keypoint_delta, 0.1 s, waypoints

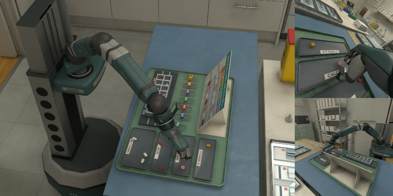R 93 1243 941, 11 99 5, 50 -1 -87, 14, tips 17 27 106, 17 67 108, 6 43 74. Base. Camera 1275, -2 70 71, 100 3 0

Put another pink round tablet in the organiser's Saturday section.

R501500492500500504504500496t500500501i500501500m500500500 B500500500
